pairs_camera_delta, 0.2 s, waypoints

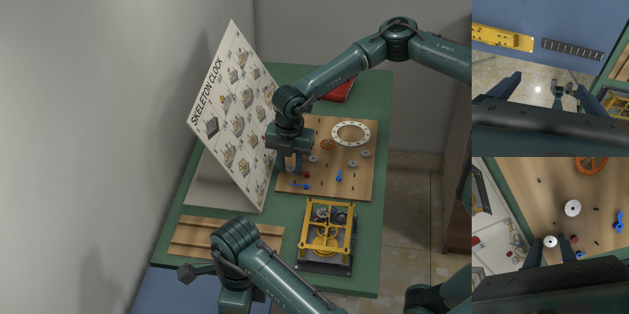R 135 27 1607, 7 73 68, 94 17 -28, 30. L 13 279 1123, 6 73 68, 22 -67 70, 110. Base. Camera 1139, -7 -73 -68

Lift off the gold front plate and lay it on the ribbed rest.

R: position x=-1 y=-9 z=-10 rotation rx=+0.0 ry=-0.1 rz=+0.0 | L: position x=+0 y=+0 z=+0 | base forward=+0 left=+0 turn_left=+0.0
